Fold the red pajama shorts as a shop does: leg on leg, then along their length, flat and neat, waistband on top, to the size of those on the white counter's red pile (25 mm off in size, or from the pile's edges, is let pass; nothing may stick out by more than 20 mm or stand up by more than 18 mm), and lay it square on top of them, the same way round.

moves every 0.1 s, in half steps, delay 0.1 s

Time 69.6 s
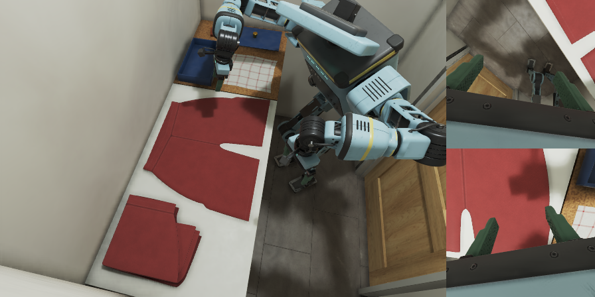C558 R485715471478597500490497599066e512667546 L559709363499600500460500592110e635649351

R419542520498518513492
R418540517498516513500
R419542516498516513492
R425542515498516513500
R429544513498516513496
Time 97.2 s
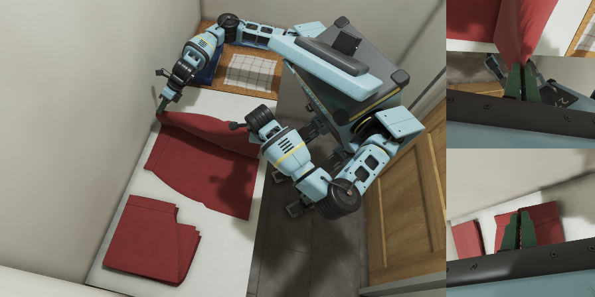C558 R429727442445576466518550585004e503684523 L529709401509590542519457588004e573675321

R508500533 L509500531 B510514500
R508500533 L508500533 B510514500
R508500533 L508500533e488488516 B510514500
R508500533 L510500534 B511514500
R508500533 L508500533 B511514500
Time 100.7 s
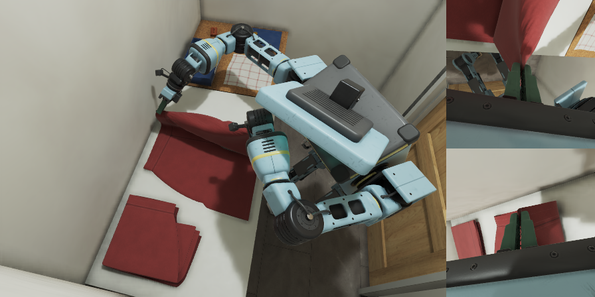C558 R429727441445577466518550585004e517687510 L529709401509590542519457588004e543666303

R501500508 L501500508 B503503500
R501500508 L501500508 B503503500
R501500506 L503498507 B502503500
R502500504 L502498504 B501502500
R502500504 L502500504 B501502500
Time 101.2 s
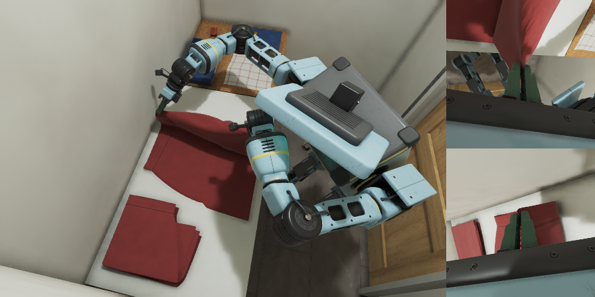C558 R429727441445577466518550585004e518687509 L529709401509590542519457588004e542665303

hold
R499500502
L500500500
hold
hold
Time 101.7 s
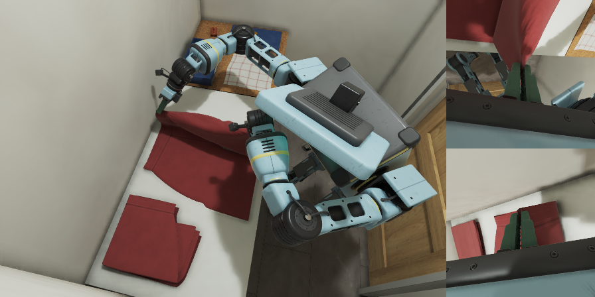C558 R429727441445577466518550585004e518687509 L529709401509590542519457588004e542666303

hold
hold
hold
hold
hold
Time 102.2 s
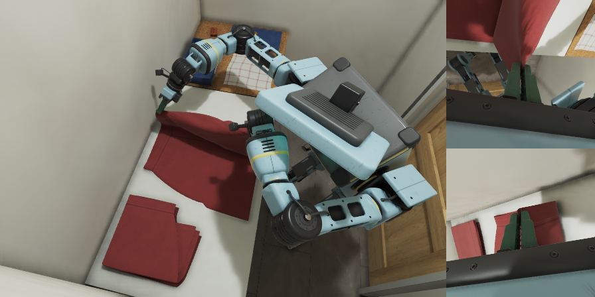C558 R429727441445577466518550585004e518687509 L529709401509590542519457588004e542666303

hold
hold
R499500494503500500500 L499500494
R497500490506500499500 L497500488
R497500488508500499500 L496498482503500500500
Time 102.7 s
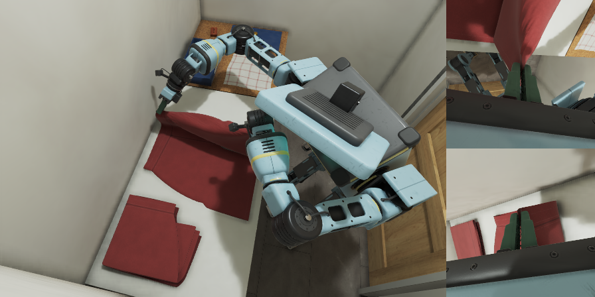C558 R429727440446577468518548586004e517687508 L529709399509590542519457588004e542666302

R496500485508500499500 L497498480
R496500482510500497500 L497498480
R495500484511500498500 L496500478
R496500482513500499500 L495500476501500498500
R495502479514500498500 L494498474503498500500
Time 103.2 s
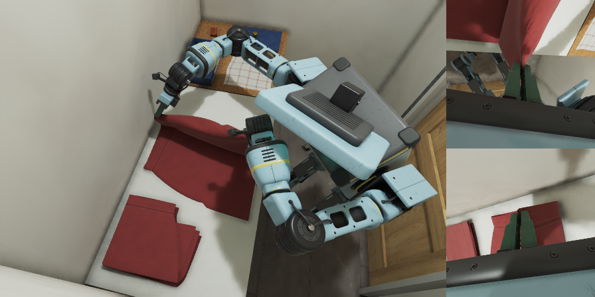C558 R428727436447581475519540589004e513686504 L528709394509590543519456588004e543667297

R494502478512500497500 L496498472
R494502478514500498500 L494500471503500500500
R494502478514500498500 L494500471
R495502476515500496500 L493500468501500498500
R496502475517500497500 L493500468503500500500
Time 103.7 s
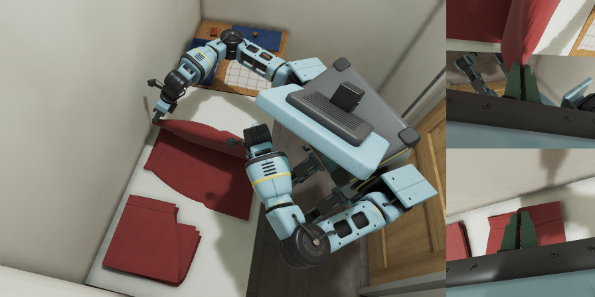C558 R426728429450585487520526594004e504684495 L526708385510589545518454587004e546670289

R494502474517500497500 L495500466
R494504474518500496500 L493504465503500500500e517504470
R493506473520500497500 L491512464504500498500e517514466
R493510473520502497500 L493520463
R493512473521502495500 L494524461503500500500
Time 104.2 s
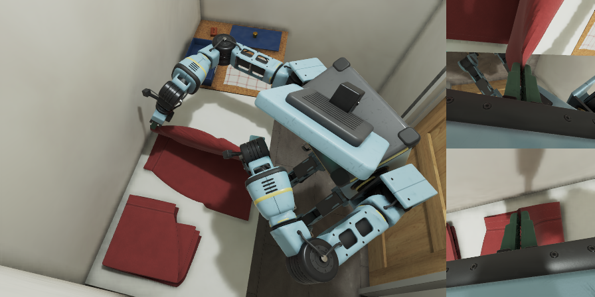C558 R424729422452588502521509597004e496682483 L524711376510587548518451585004e550674280

R494514471522500496500 L492530460503500500500
R494514471522498496500 L491534461504500498500
R496516472521500495500 L491536464504500498500
R494518474521500495500 L493538465506500499500
R494518474520500497500 L493536465
